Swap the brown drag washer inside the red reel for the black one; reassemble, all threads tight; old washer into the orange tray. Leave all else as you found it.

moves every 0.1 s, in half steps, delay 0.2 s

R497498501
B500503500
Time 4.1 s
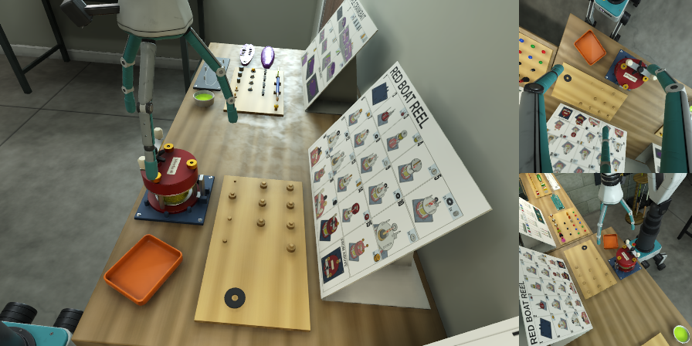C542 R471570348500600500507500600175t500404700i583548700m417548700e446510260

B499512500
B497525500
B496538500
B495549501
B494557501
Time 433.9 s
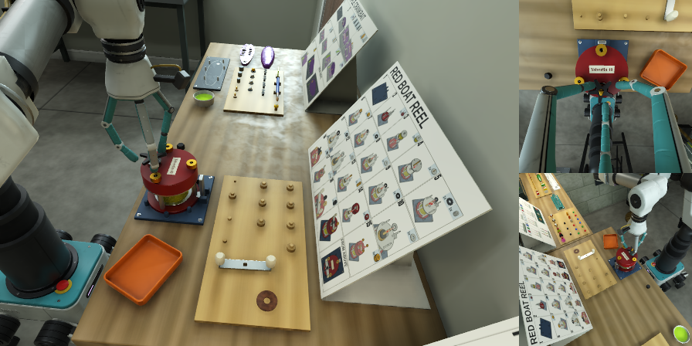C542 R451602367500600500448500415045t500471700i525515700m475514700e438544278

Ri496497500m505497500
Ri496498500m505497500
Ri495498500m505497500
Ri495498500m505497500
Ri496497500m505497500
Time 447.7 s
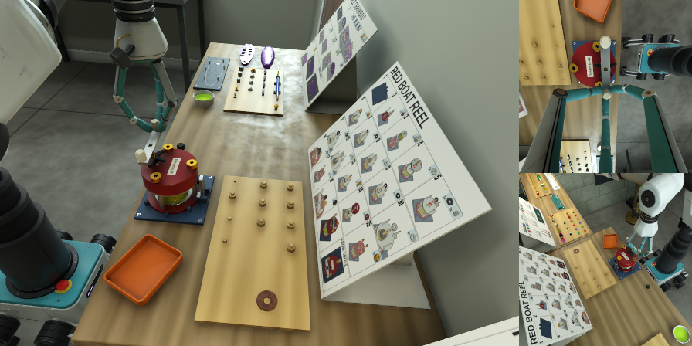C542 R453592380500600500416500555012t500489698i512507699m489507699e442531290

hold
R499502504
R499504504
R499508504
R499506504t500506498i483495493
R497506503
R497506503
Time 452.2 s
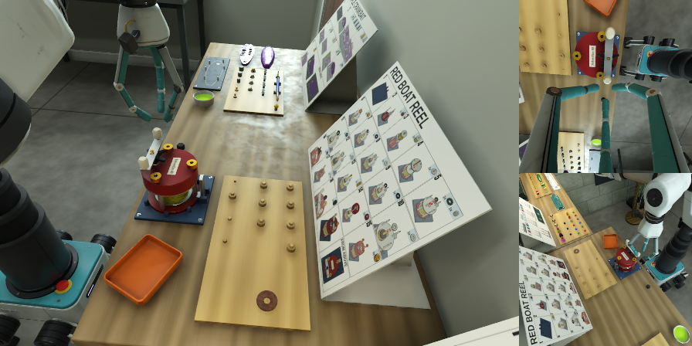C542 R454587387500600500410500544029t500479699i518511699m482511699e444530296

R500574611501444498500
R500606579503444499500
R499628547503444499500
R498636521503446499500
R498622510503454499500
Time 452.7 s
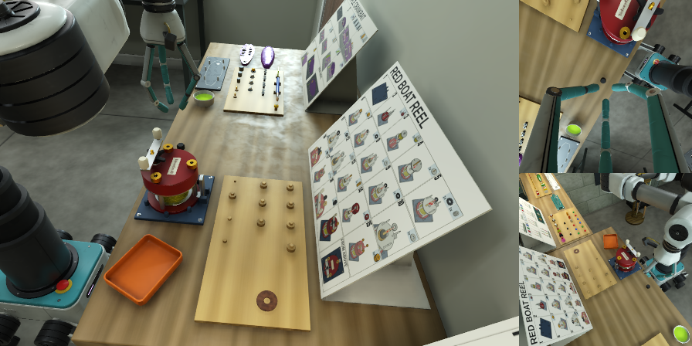C542 R454600411500600499400500506029t500479699i518511699m482511699e450535319

R497594503501464498500
R497560501501478498500
R497530501501488498500
hold
hold
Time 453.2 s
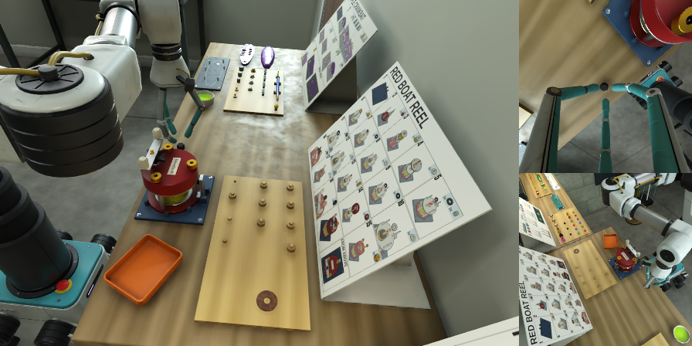C542 R454621412500600500403500477029t500479699i518511699m482511699e450550321

hold
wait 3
R500512504
R500524506
R500532506
R499528504
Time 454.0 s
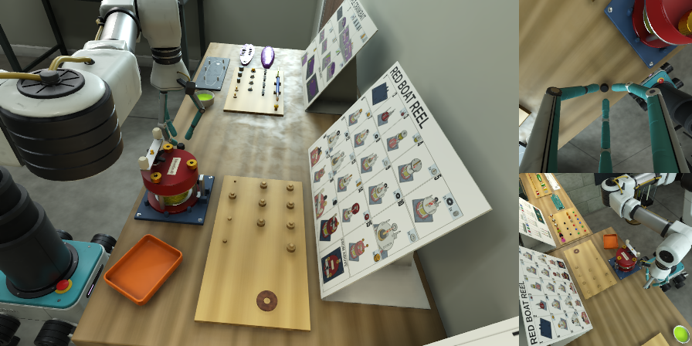C542 R455623412500600500403500477029t500479699i518511699m482511699e450551321

R499522502e500508500
R499518502
R499514502
R499508502
hold
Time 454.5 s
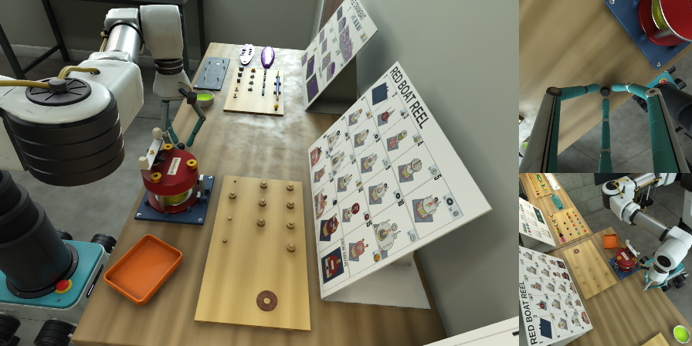C542 R455628413500600500403500477029t500479699i518511699m482511699e450553321

R497500501
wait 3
Rt500502500i498498500m502498500
Rt500504500i496497500m504497500
hold
Rt500504500i496498500m504498500
Rt500504500i496498500m504498500
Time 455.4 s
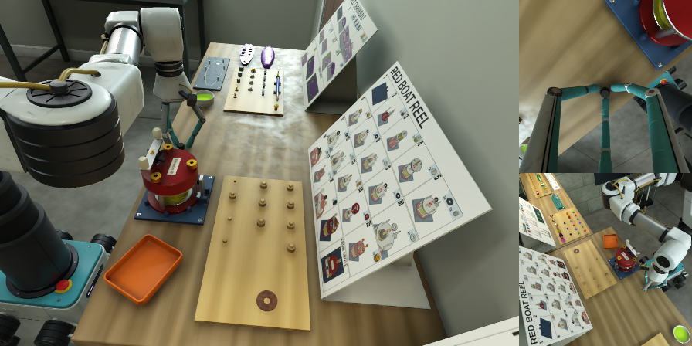C542 R455629413500600500403500477024t500481699i516509699m484509699e450553321

Rt500504500i496498500m504498500
Rt500501500i498499499m502499499
Rt500504498i493496497m507496497
Rt500507497i489494495m511494495
Ri490494496m510494496
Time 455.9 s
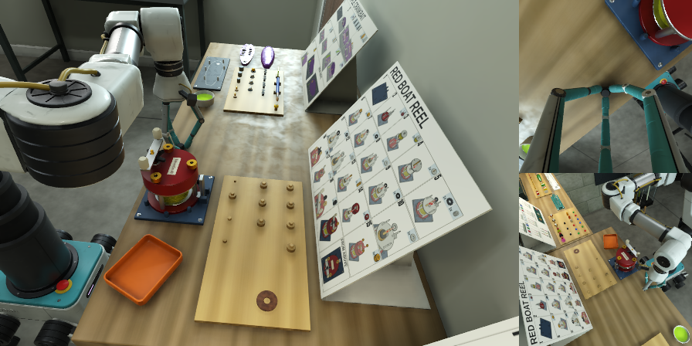C542 R455629413500600500403500477017t500485700i513507700m487508700e450553321

R499496502
R499492502m509495497
R499486502
R497482503
R497476503500498500500
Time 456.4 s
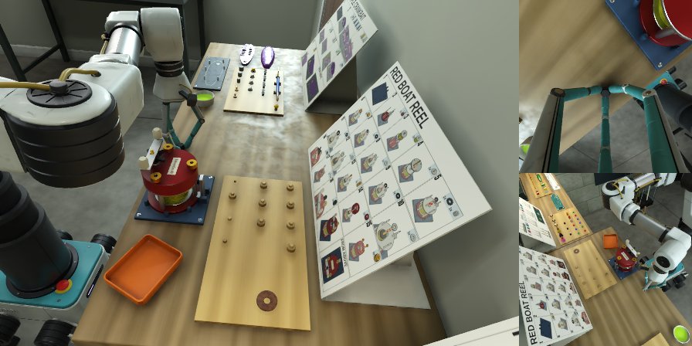C542 R455629413500600500403500477015t500486699i512507699m488507699e450553321

R497450501500488500500
R499420502500474500500
R500384500500460500500
R497364497497452501500
R496354481497448501500
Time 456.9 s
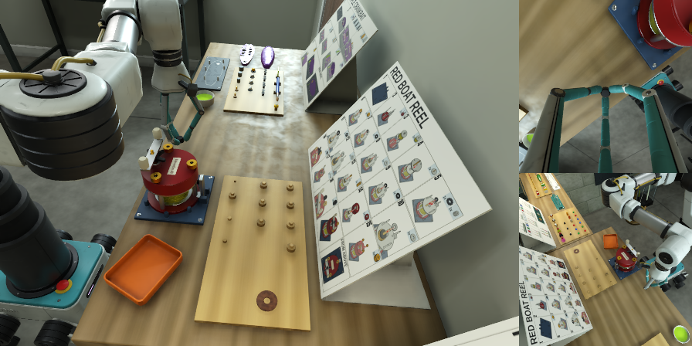C542 R455621413500600500404500471015t500486699i512507699m488507699e450549321

R494360459497446501500e492426465
R494382425500446500500e487440429
R494408393500444500500e476436395
R492444369500444500500e468454372
R490470357497446501500e461478361
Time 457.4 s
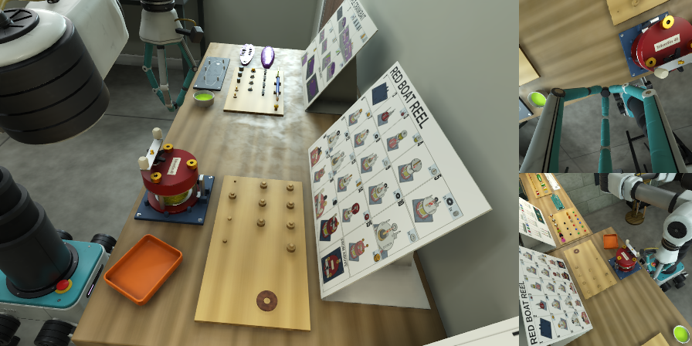C542 R454592405500600500423501436015t500486699i512507699m488507699e448532311

R489490355497446501500e457508361
R491502362497450501500e454528369
R493514395497458501500e461532400
R495524434499470502500e473530436
R496520471497482501500
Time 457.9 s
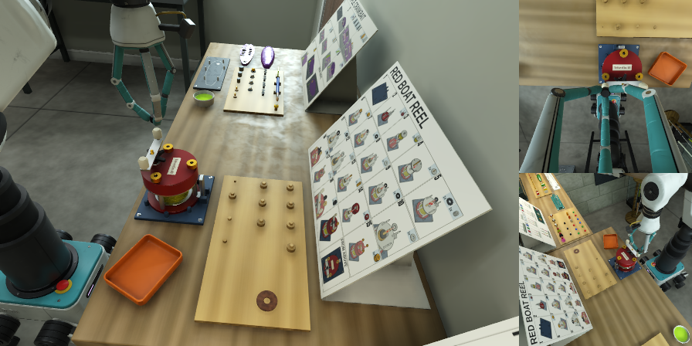C542 R453587375501600500453501411015t500486699i512507699m488507699e439532284

R499512491
hold
hold
hold
Ri491493497m510496497
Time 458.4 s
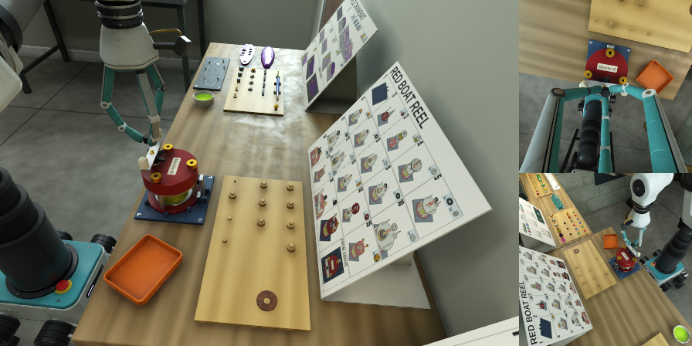C542 R452590369500600500463500407015t500486699i512507699m488507699e438534280

hold
hold
hold
R497504503i489494496m508495497
R499514504
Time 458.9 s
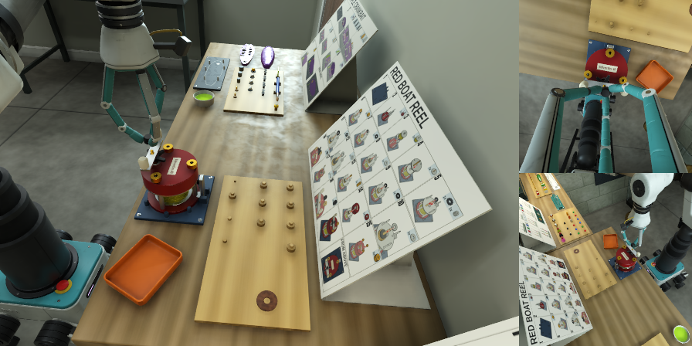C542 R452590369500600500463500407015t500486699i513506699m489507699e438534280

R499524504
R500530504
R500524504
R499516504
R497510503
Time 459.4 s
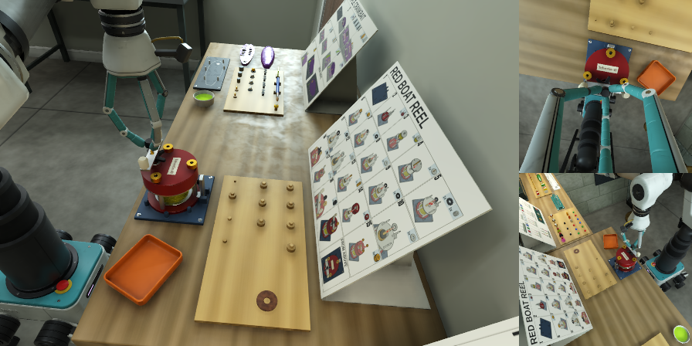C542 R453594369500600500463500407015t500486699i513506699m489507699e438537280

R497510501
R499508502
R499506502500508500500
R499504502500550500500
R497504501500598500500
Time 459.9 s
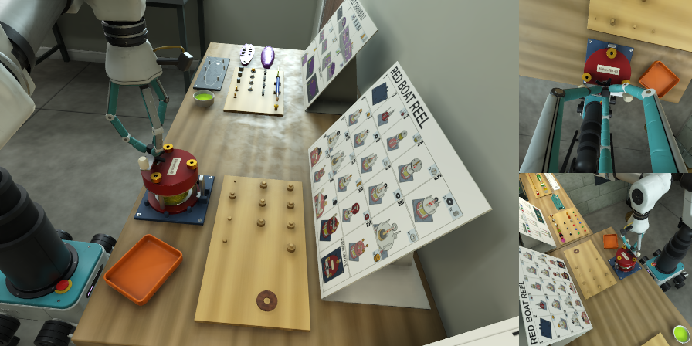C542 R453597369500600500463500407014t500486698i512506699m489507699e438538280

R498504499500634500500i489495496m508495498e493484491
R498500499500648500500
R498498499500652500500
R498498499500654500500
R498498499500654500500e492476493
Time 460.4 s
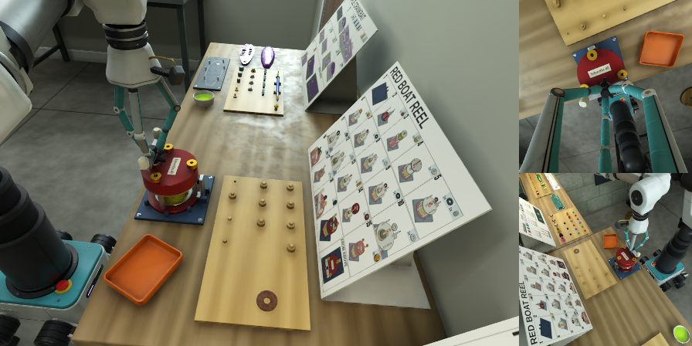C542 R453598369500600500415500448015t500486698i512506699m488507699e438536280

R498498499498654499500m510495496
R498498499498654499500
R497498501500654500500e494474500
R499496502500654500500i490497497m509491497
R499496502500654500500
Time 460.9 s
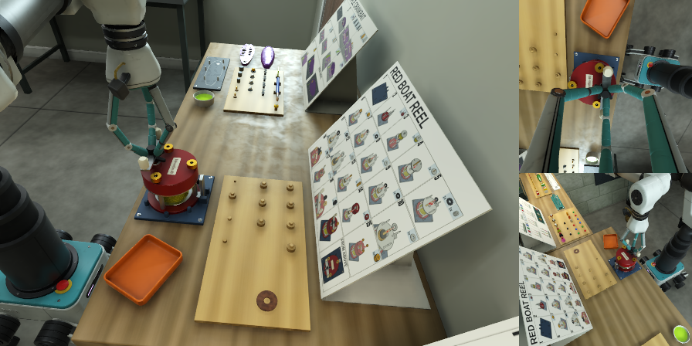C542 R452598369500600500422500562014t500487698i512505699m488509699e436530279

R499496502500654500500t500504499i489498496m508490496
R499498502500654500500e493474497
R500498500500654500500i488498496m508489496
R500496500500654500500
R500498500500654500500e491472496
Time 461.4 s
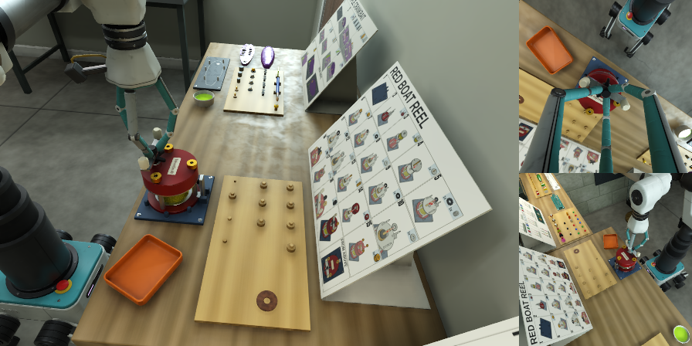C542 R452598369500600500510500600014t500487698i512506699m489509699e436526279

R500498500500654500500i487499496
R500498500500654500500
R500498500500654500500
R498498499500654500500e490468503
R498498499500654500500
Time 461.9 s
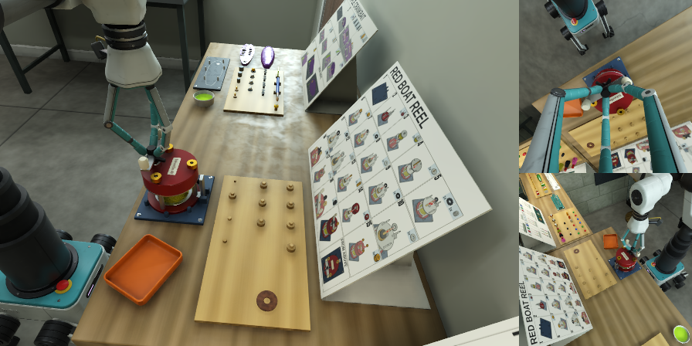C542 R452598369500600500597500525014t500486699i512506699m488507699e434519279

R498498499500654500500
R498498499500646500500t500506498i488500496
R498496499500606500500
hold
hold
